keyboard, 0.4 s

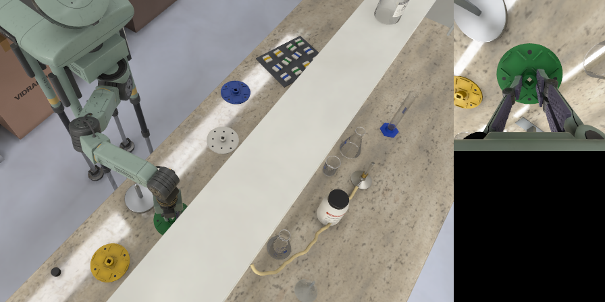R -157 1217 480, 0 100 0, 99 0 16, 26. Base. Camera 2219, 2 86 52, 100 -2 0

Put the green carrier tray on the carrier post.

> a20 r44 w31 x4
